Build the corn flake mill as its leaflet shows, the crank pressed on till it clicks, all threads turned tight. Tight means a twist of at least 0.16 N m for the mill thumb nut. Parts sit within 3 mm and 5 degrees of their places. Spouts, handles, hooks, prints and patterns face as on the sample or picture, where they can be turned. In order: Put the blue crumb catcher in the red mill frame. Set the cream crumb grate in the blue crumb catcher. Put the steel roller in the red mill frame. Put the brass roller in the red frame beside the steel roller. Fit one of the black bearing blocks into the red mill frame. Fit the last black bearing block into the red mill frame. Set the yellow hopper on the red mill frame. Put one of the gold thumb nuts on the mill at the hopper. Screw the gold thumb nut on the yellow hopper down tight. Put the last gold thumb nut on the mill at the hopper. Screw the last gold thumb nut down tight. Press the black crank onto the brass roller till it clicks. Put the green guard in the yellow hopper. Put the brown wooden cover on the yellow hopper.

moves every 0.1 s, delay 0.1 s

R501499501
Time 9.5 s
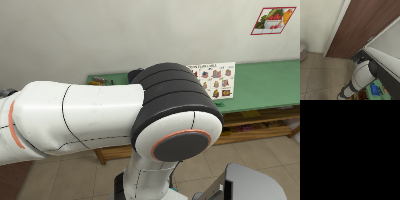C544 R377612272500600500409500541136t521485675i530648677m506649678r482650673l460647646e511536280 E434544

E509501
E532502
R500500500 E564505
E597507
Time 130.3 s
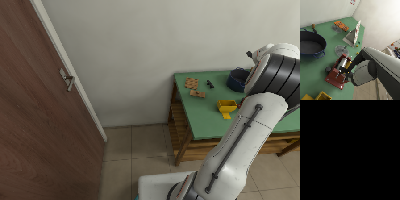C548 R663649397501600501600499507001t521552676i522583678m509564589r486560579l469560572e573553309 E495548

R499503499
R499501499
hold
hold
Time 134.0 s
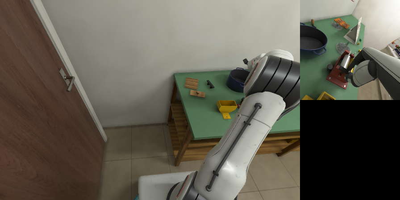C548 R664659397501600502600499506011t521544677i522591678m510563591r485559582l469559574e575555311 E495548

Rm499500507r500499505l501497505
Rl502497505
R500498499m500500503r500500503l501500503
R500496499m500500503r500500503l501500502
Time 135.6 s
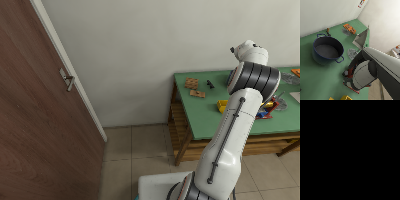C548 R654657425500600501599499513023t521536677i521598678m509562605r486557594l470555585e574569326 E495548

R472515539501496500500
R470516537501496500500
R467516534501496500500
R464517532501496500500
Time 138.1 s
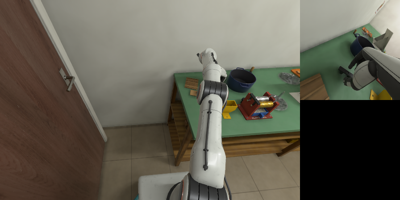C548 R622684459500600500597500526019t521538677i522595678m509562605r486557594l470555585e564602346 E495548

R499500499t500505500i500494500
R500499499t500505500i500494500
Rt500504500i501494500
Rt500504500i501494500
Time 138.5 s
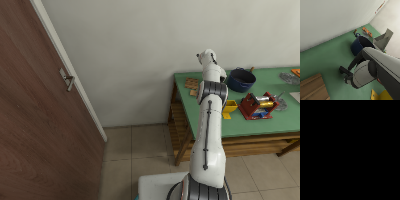C548 R622685459500600500597500526010t522544677i522589679m509562605r486557594l470555585e564602346 E495548

Rt500505500i501494500
Rt500505500i500494500
Rt499505500i500494500
Rt500503499i500496499
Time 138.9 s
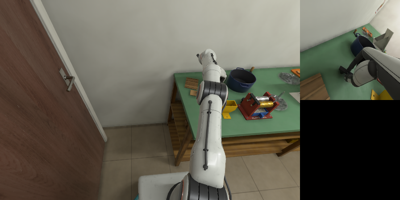C548 R622685459500600500597500526003t522548677i522583679m509562606r486557594l470555585e564602346 E495548

R499499499t501509497i502490496m500500497r500500497l500500497
Rt502515495i503485494m500499495r500500496l501500496
Rt502517495i503484494r500500496
Rt502517495m500500495r500500496l501501496
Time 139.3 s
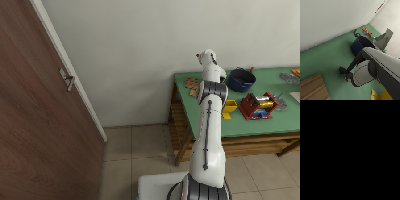C548 R622685459500600500597500526001t521549677i523581678m509562602r486557590l470556582e564602347 E495548

Rm500500495r500500496
Rr500501496l501501497
Rm500500496r500501496l500501497
R500496499m500500496r500501496l500501497
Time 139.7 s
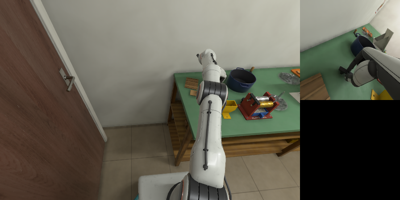C548 R622685459500600500597500526001t521549677i523581678m509561597r486558586l470557578e564602347 E495548

R500492499
R500485498m500500496r499501496l500501497
R500478497
R503469495m500501497r499502498l500501498
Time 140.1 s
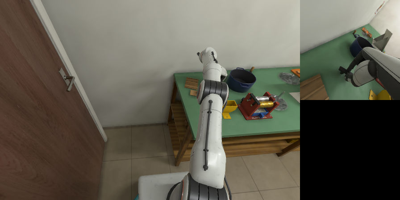C548 R622679459500600501597500526001t521549677i523581678m509562591r486559581l469558573e564599346 E495548

R507463492499501500500
R512457489m500502498r500502499l500501499
R515454486500501500500
R518452483500502500500
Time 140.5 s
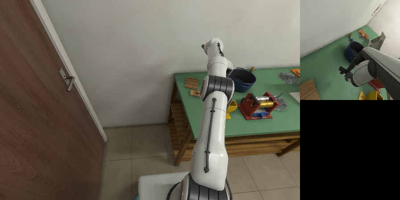C548 R626664455500600500597500525001t521549677i523581678m509564589r486560580l469559572e565593344 E495548

R521453480500502500500
R525459477500502500500
R530464473500502500500
R534473470500503500500
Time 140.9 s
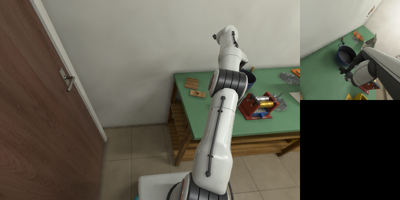C548 R638644446500600501598500522002t521549677i523581678m509564589r486561580l469560572e569580336 E495548

R536481468499503500500
R539490466499504500500
R541495464500504500500
R541498463500503499500
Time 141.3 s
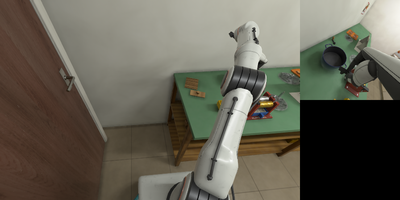C548 R653639433500600500599500517002t521549677i523581678m509564589r486561580l469560572e574575331 E495548

R541498464500503499500
R540501465500504499500
R540503464500504499500
R540505465500503499500
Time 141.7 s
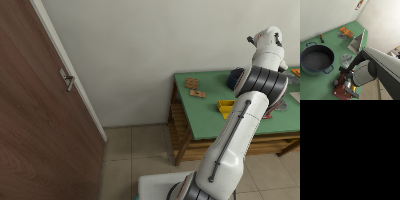C548 R674640416501600501599499511002t521549677i523581678m509564589r486561580l469560572e582570322 E495548

R539508466500503500500
R536512468500504500500
R532514471500503499500
R522515479501502499500
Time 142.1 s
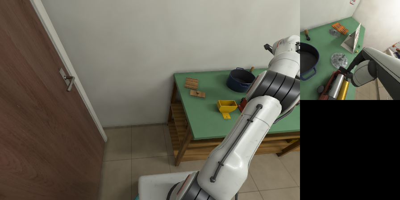C548 R688644404500600500600500507002t521549677i523581678m509564589r486561580l469560572e587571319 E495548

R513514487
R506511494500501499500t503517495
R502507498
R499503499
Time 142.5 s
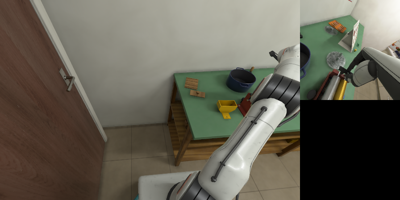C548 R694650400500600501600500506002t522549677i523581678m509564589r486561580l469560572e591572317 E495548

hold
hold
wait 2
R498499499
hold
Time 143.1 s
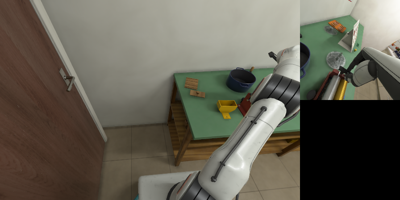C548 R694651400501600501600499506002t522549677i523581678m509564589r486561580l469560572e591572317 E495548

hold
R499498499
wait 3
R499499499
R499500499500499500500
R498500498
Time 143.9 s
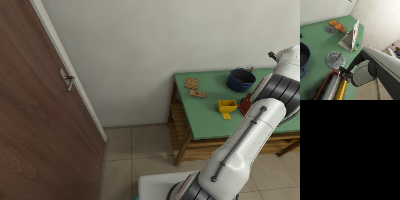C548 R694651400501600501600499506002t522549677i523581678m509564589r486561580l469560572e591572317 E495548

R499500498
R499501499
R499503499
R499504499
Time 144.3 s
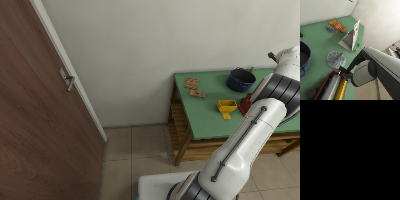C548 R694652400501600501600499506002t522549677i523581678m509564589r486561580l469560572e591572317 E495548

R499504498
R499504498
R499503499
R499503499
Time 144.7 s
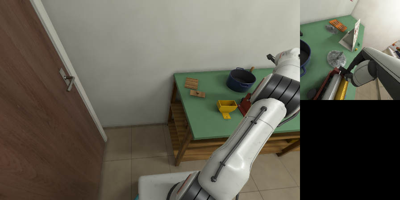C548 R694654400501600501600499506002t522549677i523581678m509564589r486561580l469560572e591572317 E495548

R499504499
R499504499
R499504499
R499503499
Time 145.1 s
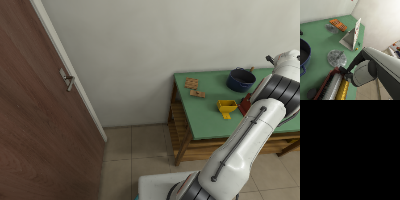C548 R694657400501600501600499507002t522549677i523581678m509564589r486561580l469560572e591573317 E495548

R499503499
R499503499
R499503499
R499502499
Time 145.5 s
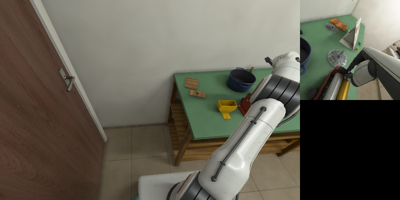C548 R694659400501600501600499506002t522549677i523581678m509564589r486561580l469560572e591573318 E495548

R499501499
hold
hold
R499498499t502509498i501492498
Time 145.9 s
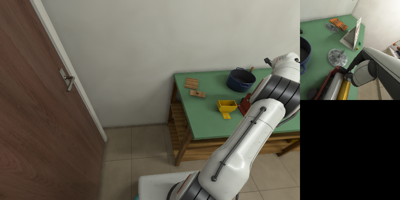C548 R694660400501600501600499507002t522549677i523581678m509564589r486561580l469560572e591573318 E495548

Rt500499500i500499500
R499497499i500501500
Rt500498500i500501500
R499497499t500499500i500502500
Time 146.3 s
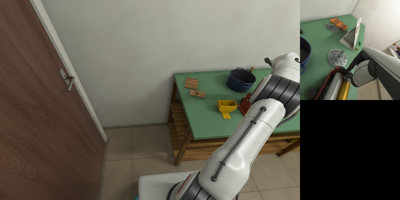C548 R694659400501600501600499506004t522547677i523582679m509564589r486561580l469560572e591573318 E495548

Rt500498500i500502500
Rt500493500i499509499m500498506r500500504l501498504
Rt500488499i499513499m500499506r500499506l500498504
Rt500491500m500498511r500495507l501497508
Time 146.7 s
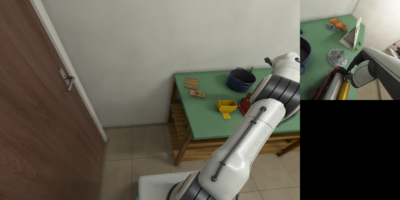C548 R694659400501600501600499506015t522540677i523591678m509563594r486560583l469558575e591573317 E495548

Ri499506500m499500506r500498508l500499505
Rm499501506r500501505l500500504
R500496499m500500503r500501505l501500502
R499493499m500500503l501500502
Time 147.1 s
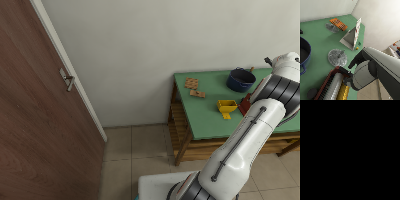C548 R694659400501600501600499506023t521536677i522597678m509562601r486559591l469557581e591573317 E495548

R499486498501499500500m500500503l501500502
R497479499t500497500i500503500m500500503r500499502l500500502
R494474499500496500500t500492500i500508500r500499501
R488474499499492500500t500487500i500513500m500500502l501499501
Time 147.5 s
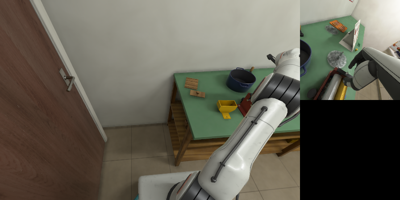C548 R693651400501600502600499509028t521532677i522601678m509562605r486557594l469557583e590570316 E495548

R481478499500488500500t500489500l501499501
R475483499500484500500
R472487499500482500500
R471489499500481500500
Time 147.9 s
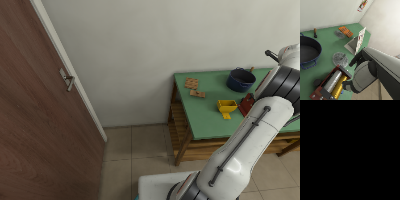C548 R685644400501600501596499528043t521522677i522611678m509562606r486557594l470556584e585562311 E495548

R471492499500481501500
R470494499500481501500
R470496499500481501500
R470498500501481501500
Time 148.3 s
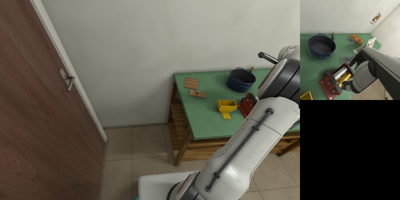C548 R672641400501600500584499554043t521522677i522611678m509562606r486557594l470556584e579553304 E495548

R471499500501481501500
R471499499500481501500
R470499499500481502500
R471500500500481502500
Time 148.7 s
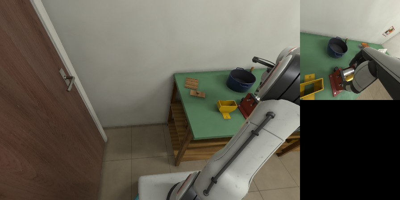C548 R660641400502600500565499576043t521522677i522611678m509562606r486557594l470556584e574548299 E495548

R471502500500481501500
R471504500500481501500
R470510499500480502500
R470517499500480502500
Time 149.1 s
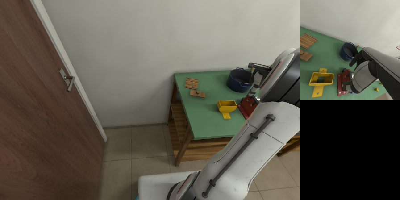C548 R647643400502600500540499592043t521522677i522611678m509562606r486557594l470556584e571545296 E495548

R471527500501481501500
R471533500501482501500
R475536500500484502500
R480535499500487502500
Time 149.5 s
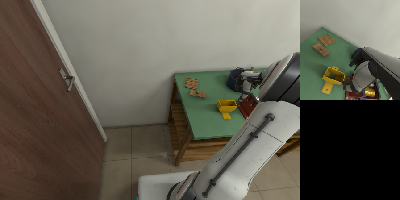C548 R634657400501600500510500599043t521522677i522611678m509562606r486557594l470556584e573547298 E495548

R487526499500491501500
R492516499500495501500
R495507499
R497503499500499501500
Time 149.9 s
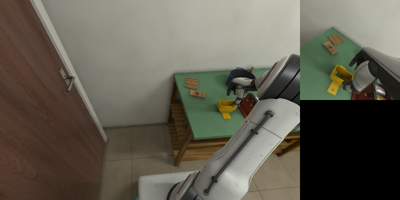C548 R630665400501600500501500600043t521522677i522611678m509562606r486557594l470556584e574548300 E495548

hold
hold
hold
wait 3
R500501499
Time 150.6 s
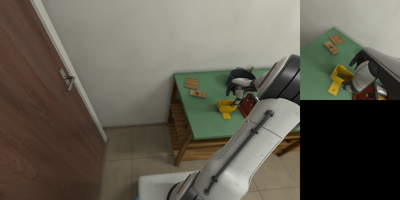C548 R630665400500600500501500600043t521522677i522611678m509562606r486557594l470556584e575549301 E495548

R500503499501500499500
R499507499
R499511499
R500514500
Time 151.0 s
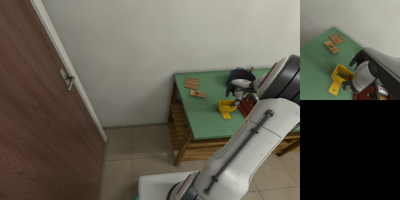C548 R630668400501600500501500600043t521522677i522611678m509562606r486557594l470556584e575549301 E495548

R500515500
R499514499
R499512499t500506500i499498500
R499507499t500511500i499492500
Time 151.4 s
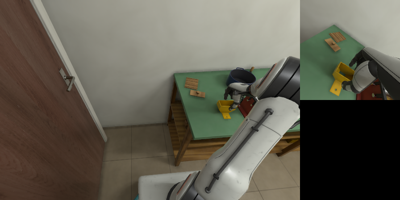C548 R630675400501600500501500600042t521523677i522611678m509562606r486557594l470556584e578552304 E495548

R499504499t500514500i500488500
Rt500505500i500488500
R500500499t500504500i500495500
Rt501505499i501496499m500500499r500500499
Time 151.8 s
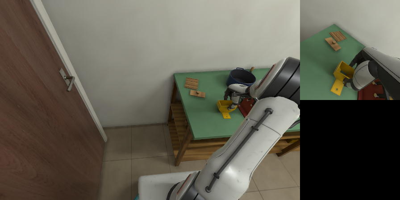C548 R630676400501600501501499600029t521531677i521601678m509562606r486557594l470556584e578552304 E495548

Rt501513497i501491498m500500495r500500496l500501497
Rt502518496i502485497l501500496
Rt501516496m500500495r500500496l501501496
Rt501517496i502483496m500500495r500500496l501501496
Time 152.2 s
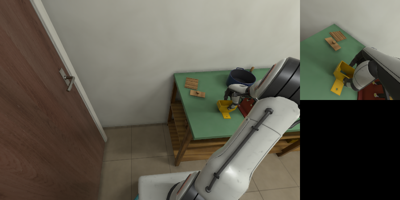C548 R630676400501600501501499600026t522534677i522602678m509562600r486557590l470556581e578552304 E495548

Rr500500496
Rm500500496r500501496l500501497
Rm500500496r500501496l500501497
hold
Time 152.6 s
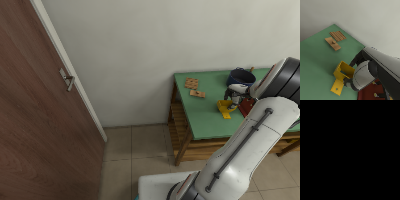C548 R630676400501600501501499600026t522534676i521601678m509562596r486557585l470558577e578552304 E495548

Ri502484497m500500496r499501496l500501497
hold
R499496499m500501497r499501497l500501497
R499492499
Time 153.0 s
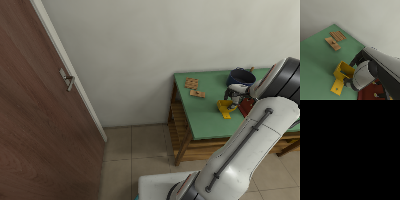C548 R630676400501600501501499600026t522534676i522601678m509562591r486558581l469559573e578552304 E495548

R499486499m500502498r500502499
R500479500500501500500
R502470499500502500500
R504462499500504500500t501516497r500502499
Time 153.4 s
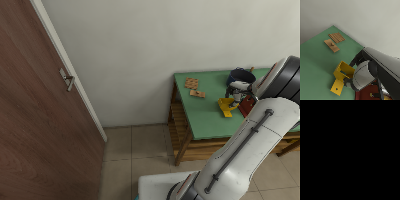C548 R630668400501600501502499600027t522534676i522601678m509564589r486560580l469559572e575549301 E495548

R506455499500506500500
R508451499500508500500
R511449498500510500500
R513449498500512500500
